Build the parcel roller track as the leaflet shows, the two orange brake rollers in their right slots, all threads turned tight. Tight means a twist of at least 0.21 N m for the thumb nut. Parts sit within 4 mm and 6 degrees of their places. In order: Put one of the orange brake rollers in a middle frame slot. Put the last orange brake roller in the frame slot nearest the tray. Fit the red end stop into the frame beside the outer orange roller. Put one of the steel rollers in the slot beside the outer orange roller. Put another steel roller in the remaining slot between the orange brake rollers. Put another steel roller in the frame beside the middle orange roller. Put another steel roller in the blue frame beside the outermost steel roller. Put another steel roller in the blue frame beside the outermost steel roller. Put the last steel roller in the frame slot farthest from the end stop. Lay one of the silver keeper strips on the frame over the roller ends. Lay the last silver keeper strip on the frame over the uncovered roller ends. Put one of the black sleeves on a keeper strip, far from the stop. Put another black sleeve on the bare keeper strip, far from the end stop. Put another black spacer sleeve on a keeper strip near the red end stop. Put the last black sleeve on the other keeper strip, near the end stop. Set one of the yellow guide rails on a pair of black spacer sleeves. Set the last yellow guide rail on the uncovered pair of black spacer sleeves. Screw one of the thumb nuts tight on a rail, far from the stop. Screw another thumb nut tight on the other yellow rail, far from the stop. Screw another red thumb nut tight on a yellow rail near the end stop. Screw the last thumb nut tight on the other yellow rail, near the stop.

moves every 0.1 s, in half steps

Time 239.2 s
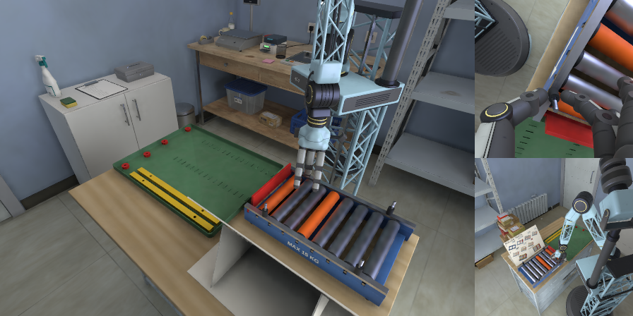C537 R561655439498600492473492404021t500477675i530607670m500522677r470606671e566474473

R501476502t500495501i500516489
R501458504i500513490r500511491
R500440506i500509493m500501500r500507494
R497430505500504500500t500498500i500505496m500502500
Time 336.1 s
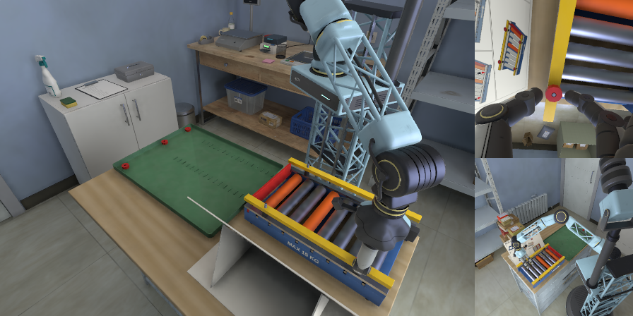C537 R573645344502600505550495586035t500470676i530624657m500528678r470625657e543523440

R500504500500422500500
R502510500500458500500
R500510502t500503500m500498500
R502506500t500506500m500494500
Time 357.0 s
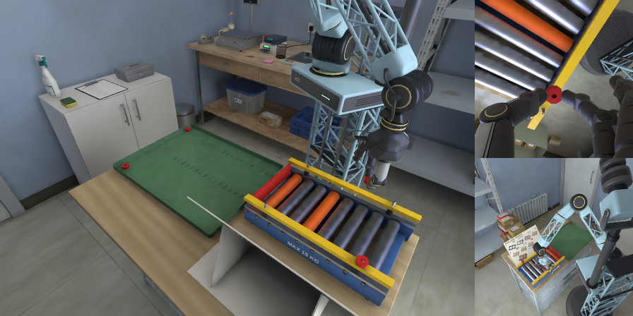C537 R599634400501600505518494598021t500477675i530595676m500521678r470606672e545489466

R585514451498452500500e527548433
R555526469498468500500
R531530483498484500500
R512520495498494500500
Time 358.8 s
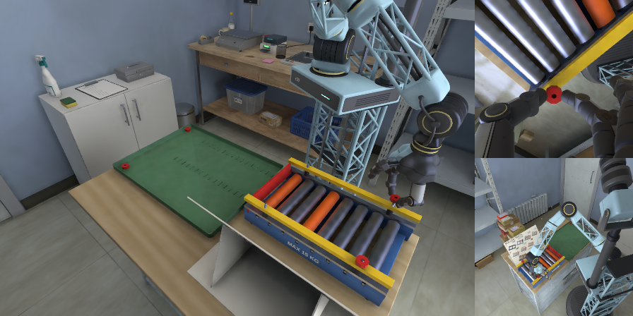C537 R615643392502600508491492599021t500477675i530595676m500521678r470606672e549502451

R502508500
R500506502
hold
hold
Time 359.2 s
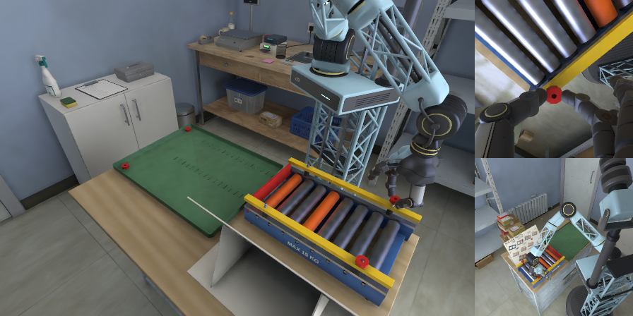C537 R615644392502600508491492599021t500477675i530595676m500521678r470606672e549502450

hold
R498504500
R498510500
R500510502
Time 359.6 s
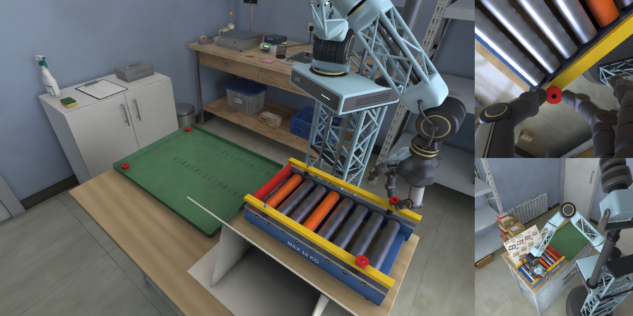C537 R615646392502600508491492599021t500477675i530595676m500521678r470606672e549503450

R500508502500506500500t500524490m500461480
R498504501500540500500t500519493i500499501m500468485
R497502503500578500500t500516494m500473488
R497504503500596500500t500514495i500499500m500476490
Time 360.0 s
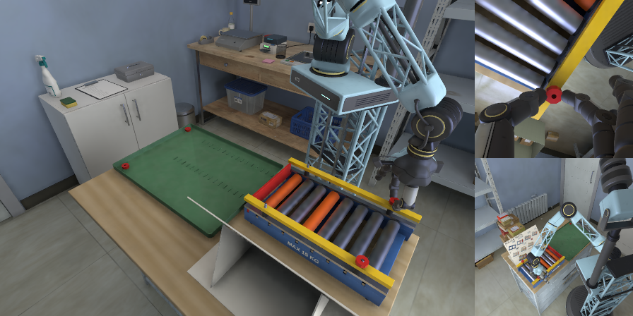C537 R615646392505600506529493595021t500477675i530594677m500521678r470606672e552500450

R497504503500600500500t500512496m500478491
R497502503500600500500m500479492
R497502503500600500500t500511497i500501500m500480493
R497502503500598500500
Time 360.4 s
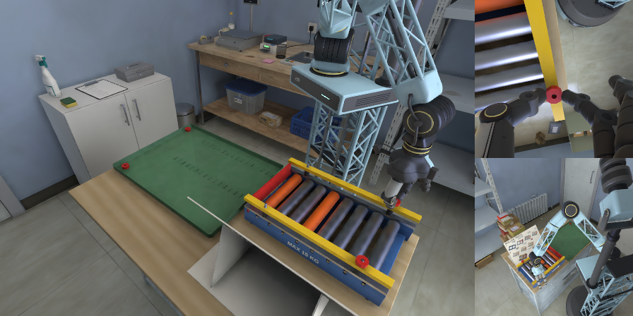C537 R615646392508600501586493550022t500477675i530595676m500522678r470606672e561492454

R497502503500598500500
R497502503500600502500t500510497m500481493
R499502504501600502500t500509497m500482493
R499502504500598500500
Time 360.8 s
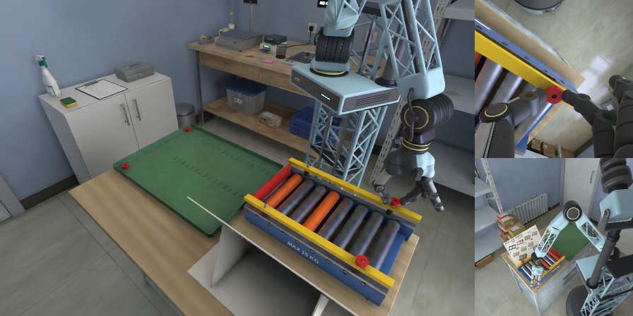C537 R615646393506600496599493487022t500477675i530595676m500522678r470606672e576485456

R499502504500598500500t500508497m500483494
R499502504500600500500
R501502502500600502500t500509497m500481493
R501502502500600502500
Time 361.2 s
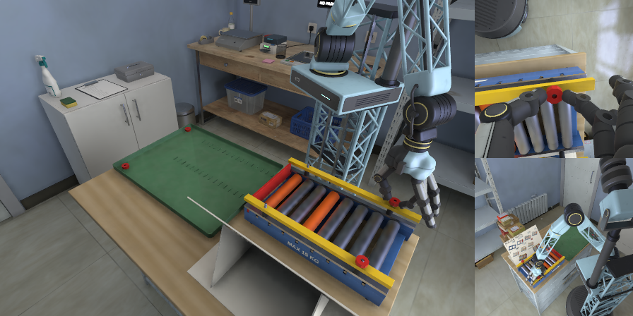C537 R615646393501600492557493418022t500477675i530595676m500522678r470606672e591481459

R500502502500602502500t500510497m500480492
R500502502500604502500
R500502500500604502500
R500502500500606502500m500480493
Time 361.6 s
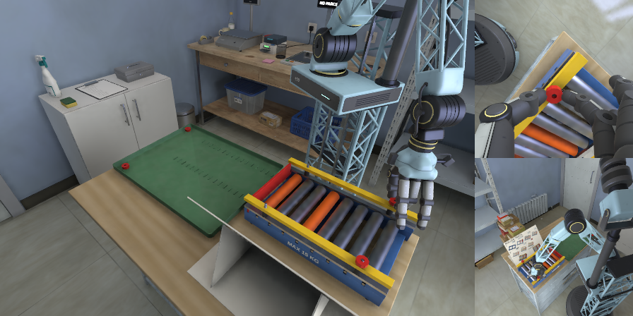C537 R615646393495600494483493402022t500477675i530595676m500522678r470606672e608480460

R500502500500608502500e581512506
R500502500498608501500
R498502500498608501500
R498502500500608502500
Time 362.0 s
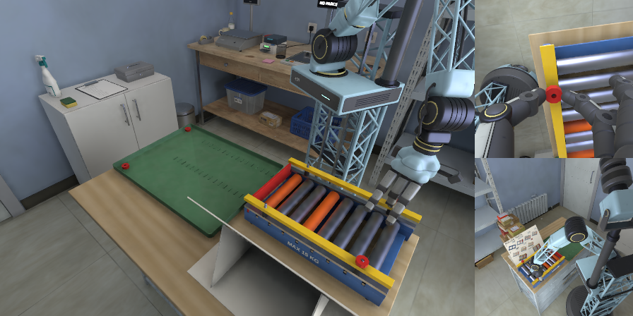C537 R615646393492600499417493445022t500476675i530595676m500522678r470606672e623483461

R499502498500608500500
R498502500500608502500
R496502499500608502500
R496502499500608502500m500483494
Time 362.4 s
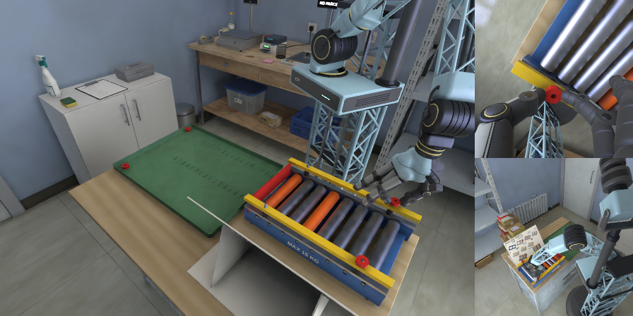C537 R615646392493600505403492522022t500476676i530595676m500521678r470606672e634487461

R496502499500608502500e548526498
R496502499500602502500t500510497m500484494
R496502499500590502500e522514495
R496500499500578500500e503506495
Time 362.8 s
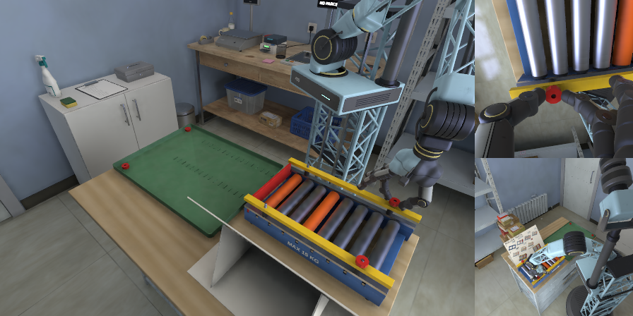C537 R615646392498600508442492581022t500476676i530595676m500521678r470606672e642491460

R496502499500564500500
R496502499500538500500
hold
hold
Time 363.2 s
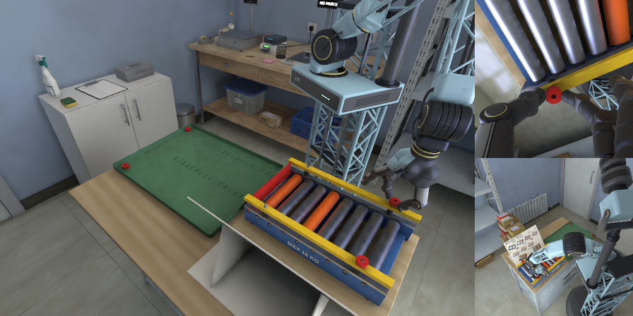C537 R615646392500600509462492592022t500476676i530595676m500522678r470606672e642492460

Rt500509498m500485495
R498500500500500502500t500504499m500493498r500501499
Rt500499500m500499500r500501500
Rm500500499
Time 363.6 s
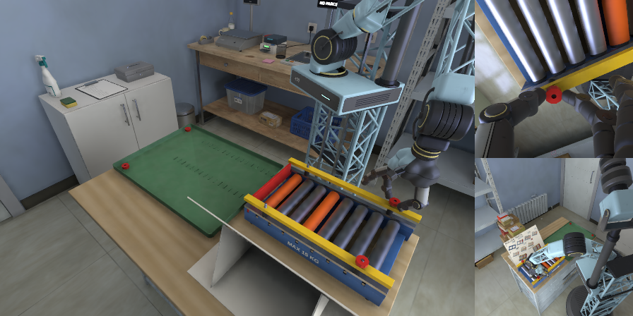C537 R615646392500600508462492592025t500475676i530595676m500523678r470605672e643492460

R496502501t500499500m500500499r500501499
Rt500499500m500501500
Rt500498500m500502500r500499501
Rt500496499m500504500r500498501
Rm500503500r500499501
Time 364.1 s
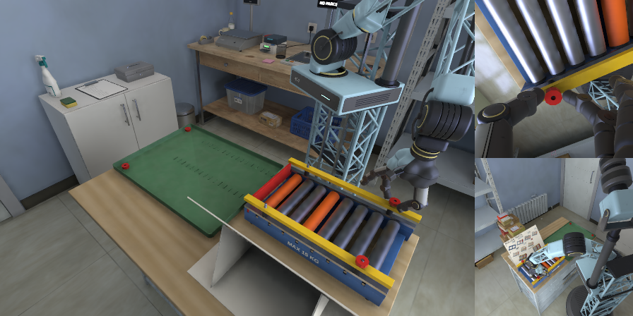C537 R614646392499600508462492592029t500473676i530595676m500525678r470605672e643492460

Rt500498500i500507497r500505497
R502500500500498500500i500517491m500501500r500513491
R501498502498468500500i500517490r500509494
R501494502494424500500i500516490r500512490
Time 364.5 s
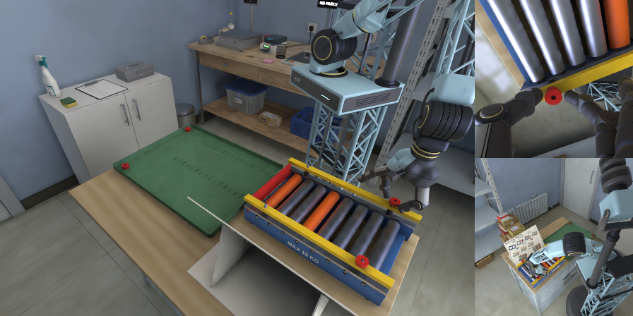C537 R615647392499600508454492588033t500470676i530608670m500527678r470614666e642492460

R500492502493398502500i500513490r500510492
R500494502498394501500i500511491
R501500502500394500500i500508493r500505496
R500500502500394500500
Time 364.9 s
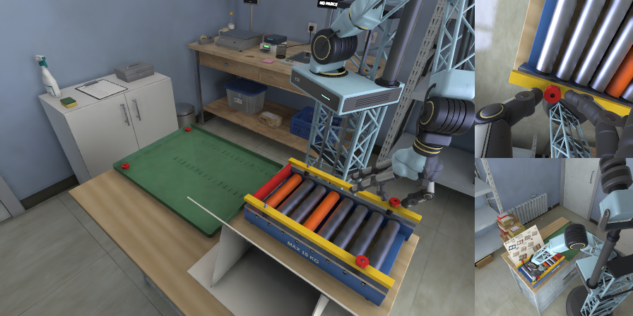C537 R615646392494600502405494529033t500470676i530622659m500527678r470623658e633486462

R500498502500394500500r500501499
R501498502500394498500
R500500500500394498500
R498500501500394498500r500502498
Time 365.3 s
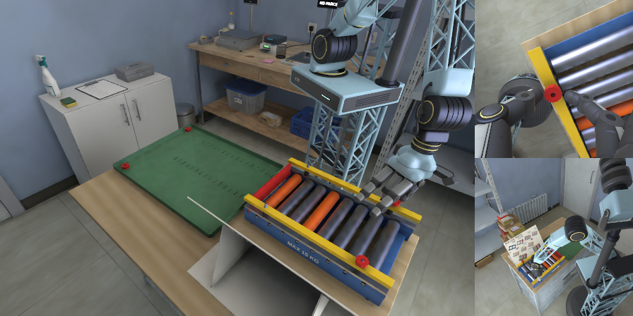C537 R615646392495600497413494450034t500470676i530624657m500527678r470623659e620482461

R500500502502394500500
R500498502500396500500
R500498502500398498500
R498500501502400499500
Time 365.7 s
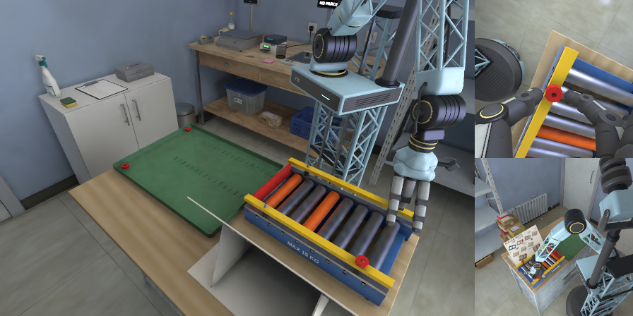C537 R615646393498600495476494403034t500470676i530624657m500527678r470623659e606480460

R498500500502400499500
R500500500500400498500
R498500500500400498500
R498500501500400498500
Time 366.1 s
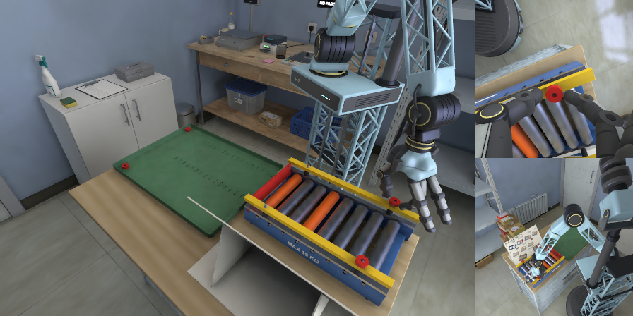C537 R615646393502600495550495414034t500470676i530624657m500527678r470623659e591481458

R498500500500400498500
R498500500502398500500
R500500500502398500500e439520487
R500502500500400498500
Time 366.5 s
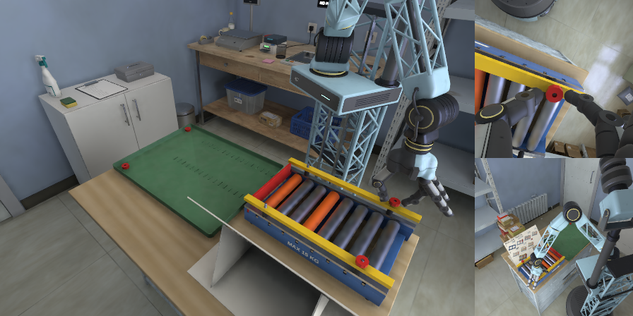C537 R615645393504600499596496474034t500470676i530624657m500527678r470623659e577485456

R500502500500402498500
R498500500502402499500
R500500500502404500500
R500500500500404500500
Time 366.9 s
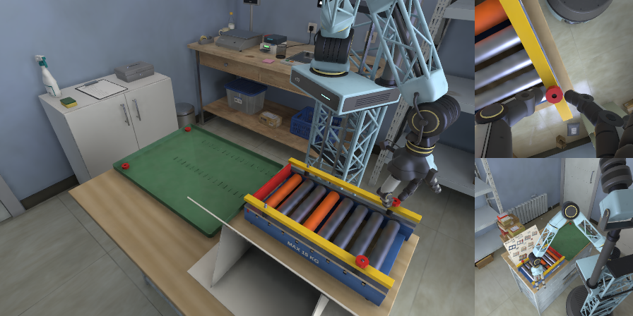C537 R614646393504600503588495546034t500470676i530624657m500527678r470623659e564491453

R502500500500404498500
R502500500500404498500
R500502500500404500500
R500500500500402500500
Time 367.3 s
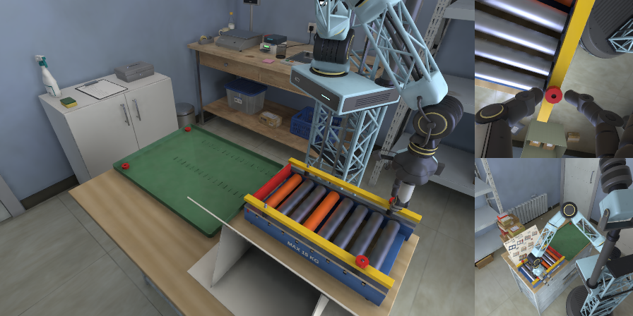C537 R615646392502600505534495594034t500470676i530624657m500527678r470623659e554498451

R502500500502410500500t500501500m500498500r500502498
R500500500500446500500t500505500m500495500
R502500500500482500500
Rt500505500m500496500
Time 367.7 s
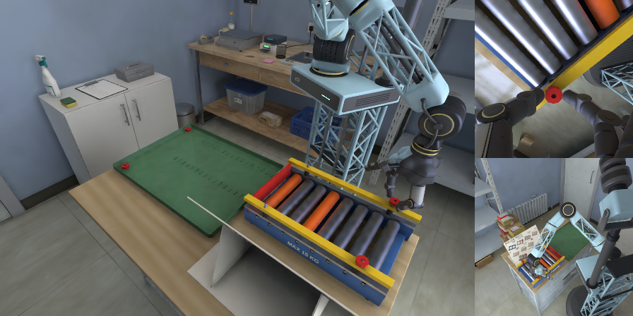C537 R615646392499600505491495599029t500473676i530624657m500524678r470622659e550503449

R500500502t500503499i500499501m500494498r500502498
Rt500510496i500494505m500484494r500499501
Rt500516493i500493506m500475489r500495504
Rt500515494i500492506m500478491r500492506
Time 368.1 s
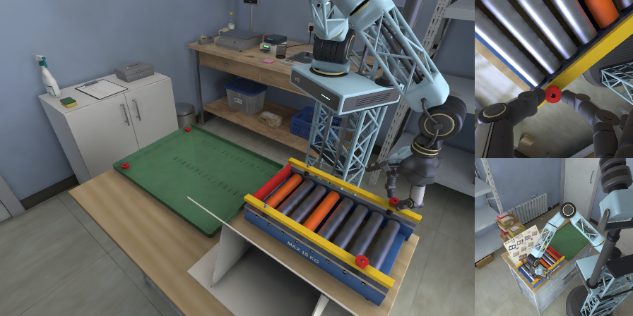C537 R615646392499600506491494599023t500475675i530620661m500521677r470620661e550503449

Rt500515495i500492506r500491507
Ri500492506m500479492r500492506
Ri500492505r500492505
R500500502500506500500t500514495i500492505r500496503
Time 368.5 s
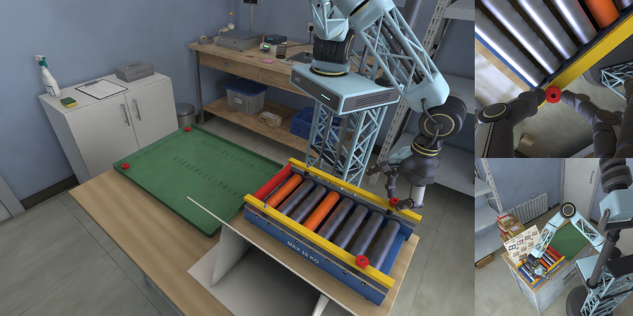C537 R615646392499600506491494599022t500475675i530611668m500521677r470609669e550503449

R500500502500540500500i500492505m500480492r500497502
R500500502500578500500i500492505r500496502
R500498502500596500500i500492505m500480493r500499501
R500500502500598500500i500493503r500499501
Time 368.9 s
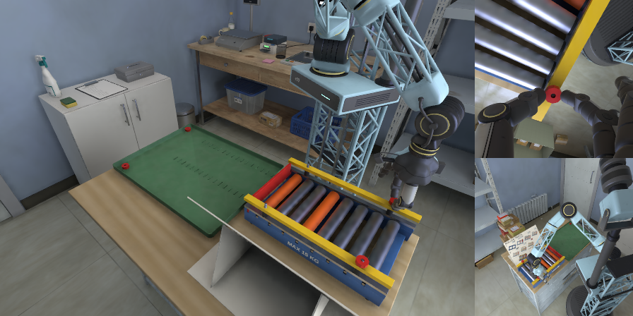C537 R615646392502600505539494592022t500475675i530601674m500521677r470605672e555498451

R498500501500598502500r500498501
R498500501500598502500i500497501r500500499
R498500501498598500500
R498498501498598500500t500513496i500498501m500481493r500498501
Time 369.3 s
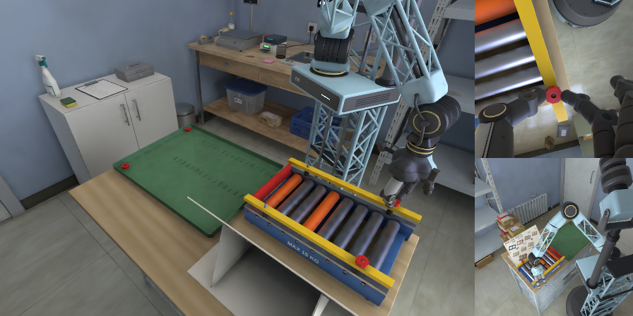C537 R615646392505600502591495541022t500476675i530596676m500521677r470605671e564491453

R498500501500598502500t500512496r500493504
R500500502500600502500m500481493
R500498502500600500500t500511496m500482493r500496502
R498500501500600500500t500510497m500483494r500498501
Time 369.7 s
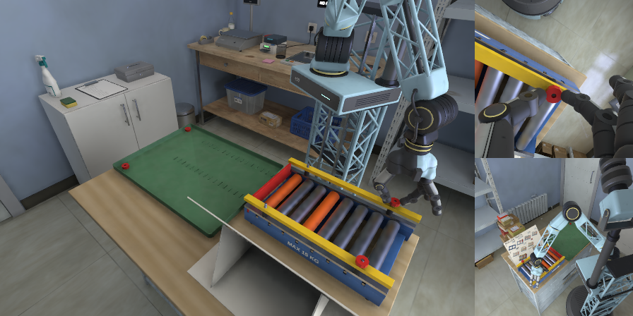C537 R615646393505600498594495468022t500476675i530595676m500522678r470599675e577485456

R498500501500602502500
R500500502500602502500r500498500
R498500501500602502500m500483494e578486511
R498500501500602502500
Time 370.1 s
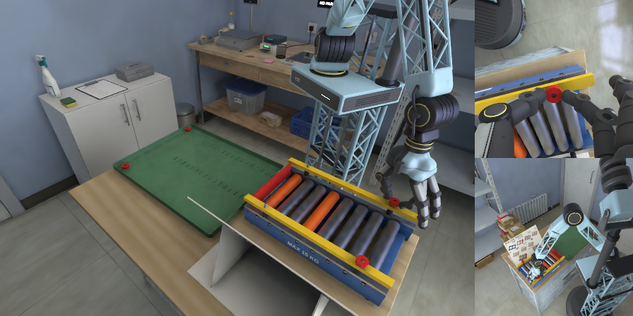C537 R615646393502600495545495411023t500476675i530595676m500522678r470596676e592481458

R500498502500602502500t500509497m500484494r500498501
R498500501500602500500
R498500501500602500500
R498500501500602502500
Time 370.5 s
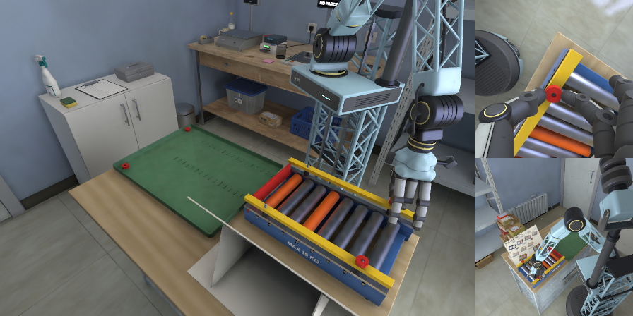C537 R615646393499600495469495405023t500476675i530595676m500522678r470595676e606480460

R498500501500602502500
R498500501500604502500
R498500501500606502500
R498500501500606502500
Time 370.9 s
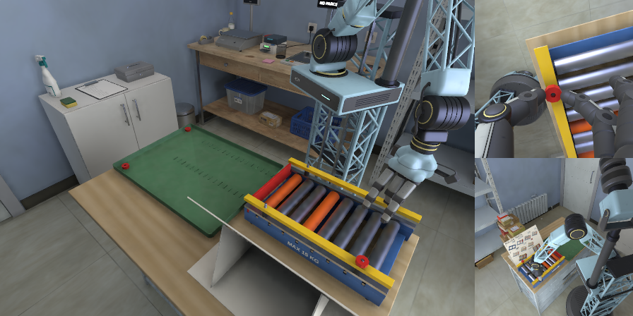C537 R615646392495600498410495456022t500475675i530595676m500521677r470594676e620482461

R498500501500606500500
R498500500500608500500
R498500500501608502500
R500500502501606502500
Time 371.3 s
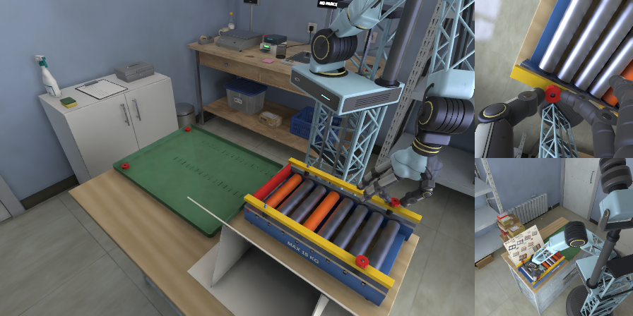C537 R615646392495600501403495526022t500474676i530595676m500520677r470594676e632486461

R498500500500598502500
R498500500500586500500e545520501
R498500500500576500500e531516500
R498500500500560502500e505504497
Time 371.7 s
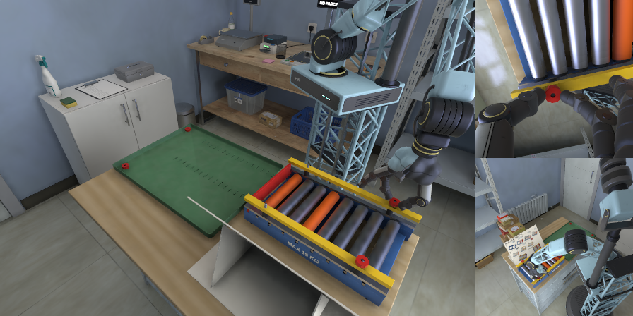C537 R615646392497600505450494586022t500475676i530595676m500520677r470594676e641490461

R498500501500532502500
hold
hold
Rm500488496
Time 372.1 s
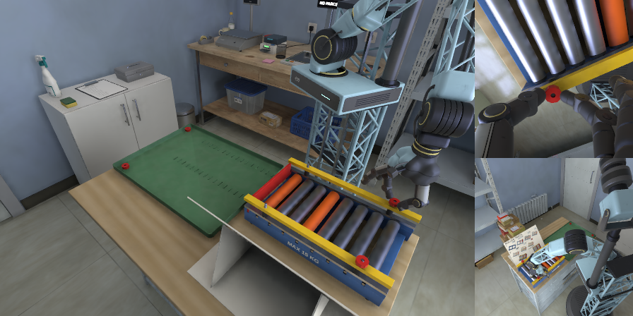C537 R615646392497600505463494593022t500475676i530595676m500520677r470594676e640490461

Rt500504499m500495499
Rt500499500m500501500
hold
Rt500499500
Rt500499500m500501500
Rt500498500m500502500
Rt500497500m500503500
R500500500
Ri500504498m500502500r500504498
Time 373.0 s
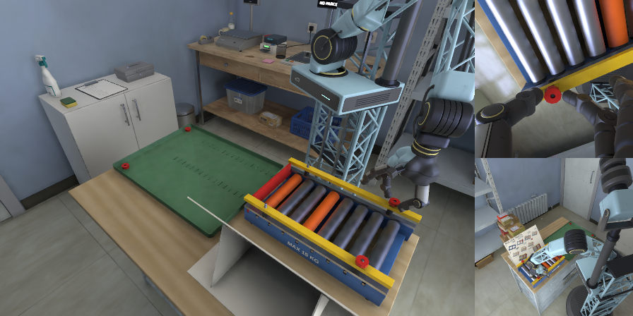C537 R615646392497600505462494592030t500471676i530595676m500524677r470594676e640490461

R500500500500498500500t500500499i500516492m500502500r500516491
R500500502500464500500t500501500i500517491r500517491
R500498502500420498500i500516490m500502500r500516490
R502498500500398498500t500500501i500513490r500514490
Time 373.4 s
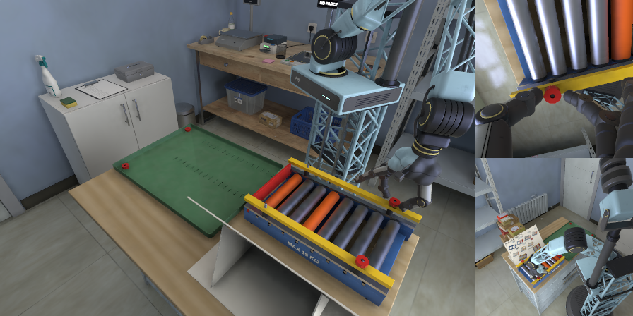C537 R615646393496600505437494577032t500471676i530611668m500526677r470611668e637488461

R502498500500394500500i500512490r500513490
R501498502500392500500i500509493m500501501
R500498502500392500500
R498498501500394500500t500500499i500502498
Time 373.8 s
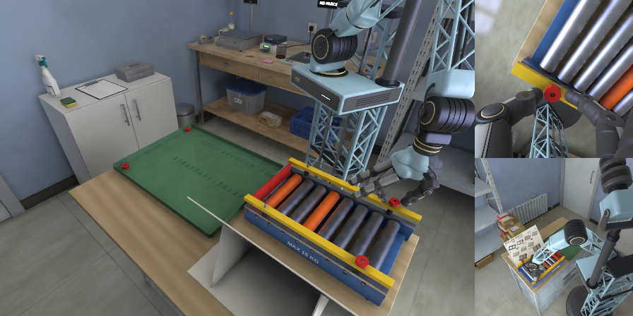C537 R615646393494600501400494507034t500470676i530624657m500528678r470623658e626484461

R500500502502394499500r500501499
R500500500502394499500
R500500500500396498500i500501499
R500498502500396498500
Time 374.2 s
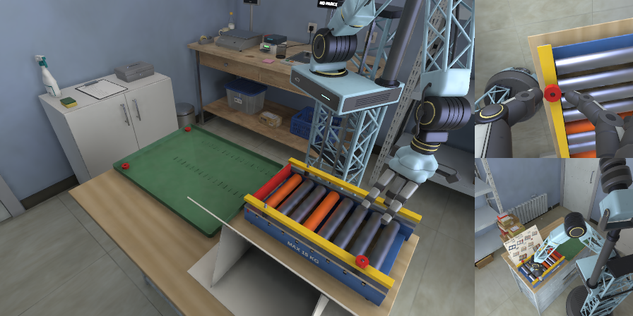C537 R615646392495600497427494432034t500470675i530624657m500528678r470624657e614481460

R500498502500396498500
R498500501500398498500
R498500501500400498500
R500500502500400500500
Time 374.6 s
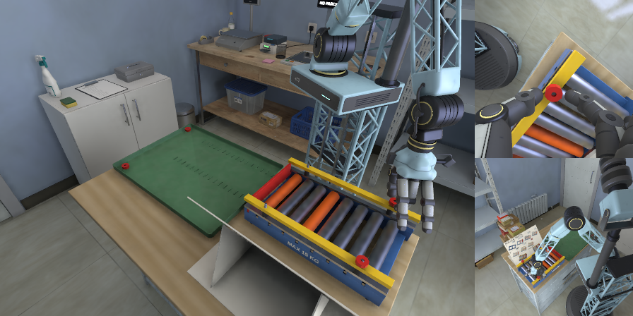C537 R615646393499600495496495400034t500470675i530625657m500528678r470624657e599480459

R500500500500400500500
R500500500502400499500
R496500499502400499500
R496500499500398498500
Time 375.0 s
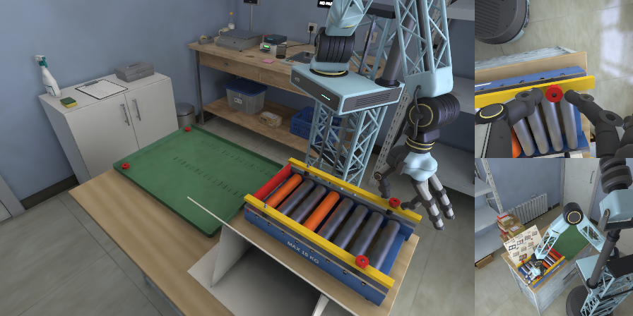C537 R615646393502600496567496426034t500470675i530625657m500528678r470624657e585483457

R500500500500400498500
R500500500502402499500
R500502502502404499500
R498500500500404498500
